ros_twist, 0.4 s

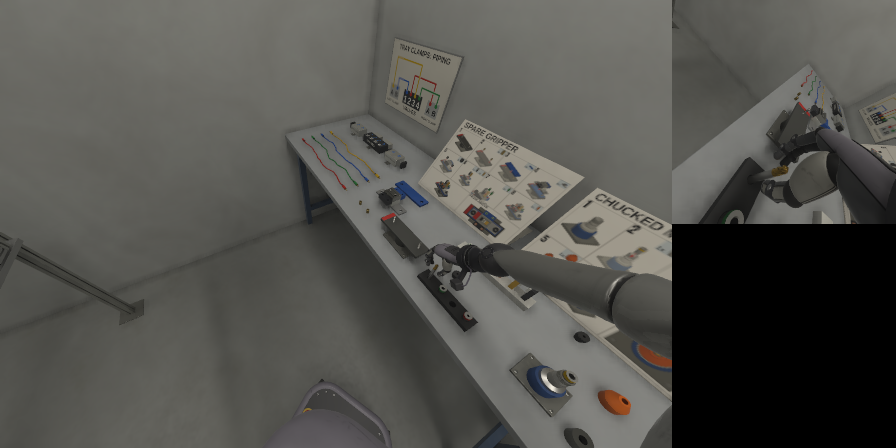R 556 -27 78, 0 0 -100, 57 82 0, 27, tips 12 20 105, 20 59 106, 5 59 106, -9 34 55. Base. Camera 118 40 655, 56 35 -75, 53 -85 0

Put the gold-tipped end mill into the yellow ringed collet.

twist: {linear: {x: 0.002, y: 0.000, z: -0.031}, angular: {x: 0.00, y: 0.01, z: 0.00}}
gripper: {position: 0.027}
thumb: {thumb_x: 0.000, thumb_y: 0.000, thumb_z: 0.000}
index: {index_x: 0.000, index_y: 0.000, index_z: 0.000}
middle: {middle_x: 0.000, middle_y: 0.000, middle_z: 0.000}
ring: {ring_x: 0.000, ring_y: 0.000, ring_z: 0.000}
cmd_vel: {linear: {x: 0.000, y: 0.000}, angular: {z: 0.000}}
